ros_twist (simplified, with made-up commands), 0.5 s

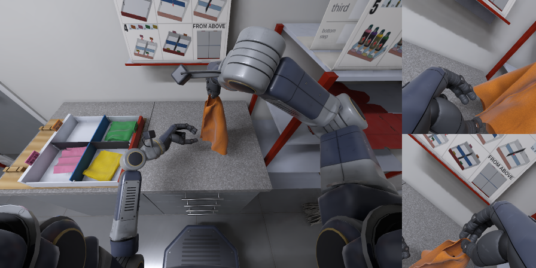R 472 -37 362, 25 3 -97, 96 13 25, 0, tips 16 45 122, 24 57 125, 6 56 124, -10 43 56, -22 42 51. L 464 28 171, 12 -93 -34, -99 -13 0, 28, tips 15 -25 124, 24 -68 125, 6 -69 125, -10 -40 66, -22 -39 60. Base. Head 0 52. Camera 108 0 638, 61 0 -79, 0 -100 0

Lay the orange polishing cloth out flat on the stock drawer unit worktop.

right_twist: {linear: {x: 0.000, y: 0.000, z: 0.000}, angular: {x: 0.00, y: 0.00, z: 0.00}}
right_gripper: {position: 0.000}
right_thumb: {thumb_x: 0.000, thumb_y: 0.000, thumb_z: 0.000}
right_index: {index_x: 0.000, index_y: 0.000, index_z: 0.000}
right_middle: {middle_x: 0.000, middle_y: 0.000, middle_z: 0.000}
right_ring: {ring_x: 0.000, ring_y: 0.000, ring_z: 0.000}
right_little: {little_x: 0.000, little_y: 0.000, little_z: 0.000}
left_twist: {linear: {x: 0.004, y: -0.036, z: -0.010}, angular: {x: 0.00, y: 0.00, z: 0.00}}
left_gripper: {position: 0.020}
left_thumb: {thumb_x: 0.000, thumb_y: -0.012, thumb_z: -0.001}
left_index: {index_x: 0.000, index_y: 0.007, index_z: 0.000}
left_middle: {middle_x: 0.000, middle_y: 0.008, middle_z: 0.000}
left_ring: {ring_x: 0.000, ring_y: 0.000, ring_z: 0.001}
left_little: {little_x: 0.002, little_y: 0.000, little_z: 0.000}
cmd_vel: {linear: {x: 0.000, y: 0.000}, angular: {z: 0.000}}
head: {pan: 0.00, tilt: 0.00}
